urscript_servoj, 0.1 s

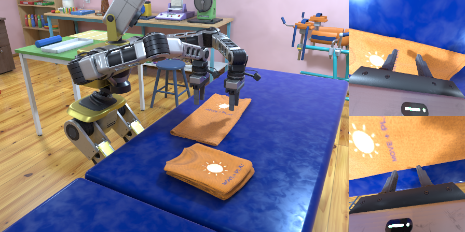R joints 111 -16 -108 77 -64 72 84, 352 154 68, 0 0 -100, 5 -100 0, 50. L joints 98 33 -100 83 98 -85 -128, 510 162 70, 0 0 -100, 4 -100 0, 50. Torso joints 231. Base. Camera 922 -1038 615, -46 78 -43, 87 50 -1
servoj([1.9312, -0.2809, -1.8899, 1.3524, -1.1253, 1.2612, 1.4584]) # right
rq_move(138) # right
servoj([1.7182, 0.5791, -1.7428, 1.4555, 1.7056, -1.4903, -2.2368]) # left
rq_move(139) # left
set_torso([0.231])
set_base([0.000, 0.000, 0.0000])

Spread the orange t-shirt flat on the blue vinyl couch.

servoj([1.9281, -0.2920, -1.8944, 1.3385, -1.1227, 1.2590, 1.4807]) # right
servoj([1.7134, 0.5695, -1.7408, 1.4459, 1.7045, -1.4902, -2.2564]) # left
set_base([0.000, 0.000, -0.0001])
